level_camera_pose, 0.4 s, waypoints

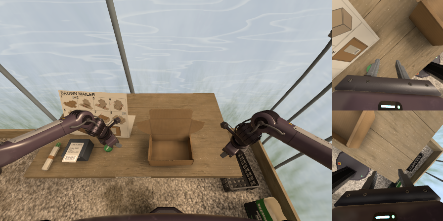R 305 651 288, -1 99 11, 76 -6 65, 60. L -279 709 366, 16 97 15, 66 1 -75, 45. Base. Head 0 49. Camera 1623, 0 76 65, 100 0 0
R576663322499599511576494565060 L430677341516597515566501425045 B500500500 E500500

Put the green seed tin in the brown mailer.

R578662321500600509570494571060 L408682343520598505522500402077 E499500
